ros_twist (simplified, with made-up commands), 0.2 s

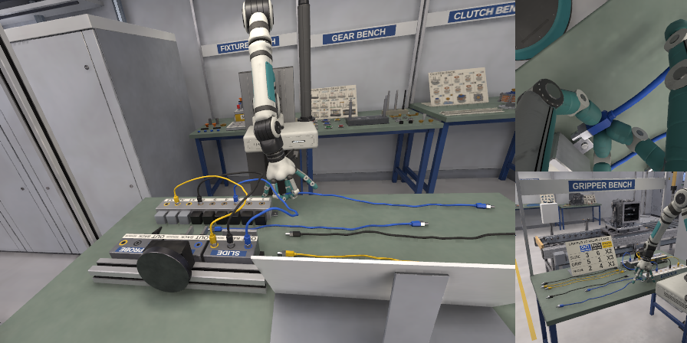R 434 81 45, 1 22 -97, 100 -3 0, 12, tips 0 -14 131, 93 -30 144, 7 12 132, -8 13 132, -98 -32 141. Base. Camera 1152 87 473, -90 -14 -41, -10 99 -11

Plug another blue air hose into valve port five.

twist: {linear: {x: 0.044, y: -0.043, z: 0.000}, angular: {x: 0.08, y: 0.00, z: -0.10}}
gripper: {position: 0.000}
thumb: {thumb_x: 0.000, thumb_y: 0.000, thumb_z: 0.000}
index: {index_x: 0.000, index_y: 0.000, index_z: 0.000}
middle: {middle_x: -0.010, middle_y: 0.005, middle_z: 0.001}
ring: {ring_x: 0.005, ring_y: 0.004, ring_z: 0.000}
little: {little_x: 0.000, little_y: 0.000, little_z: 0.000}
cmd_vel: {linear: {x: 0.000, y: 0.000}, angular: {z: 0.00}}
